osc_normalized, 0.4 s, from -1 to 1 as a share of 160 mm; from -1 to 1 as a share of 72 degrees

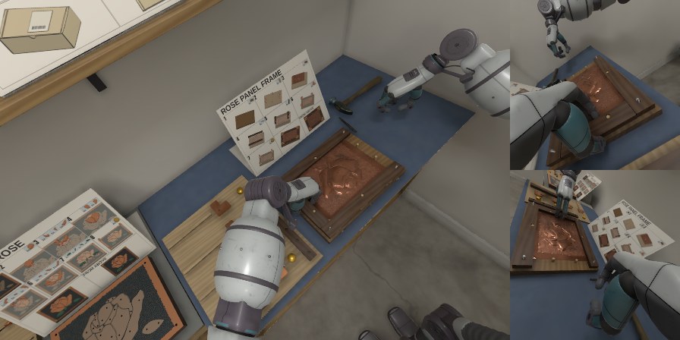R 682 -346 905, 0 0 -100, 53 85 1, 11, tips 24 36 133, 26 81 135, 8 54 93. L 595 121 844, -1 -1 -100, -12 99 -1, 40, tips 22 -27 153, 30 -87 154, 6 -88 154. Base. Camera 341 328 1607, 52 -16 -84, -52 -84 -16

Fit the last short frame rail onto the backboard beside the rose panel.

[0.000, 0.000, 0.000, 0.000, 0.000, 0.000, 0.81, 0.000, 0.000, 0.000, 0.000, 0.000, 0.000, 0.000, 0.000, 0.000, 0.000, -0.001, 0.012, 0.000, 0.000, 0.000, 0.21, 0.000, 0.014, 0.000, 0.000, -0.014, 0.000, 0.000, -0.009, 0.000, 0.000, 0.000, 0.000]
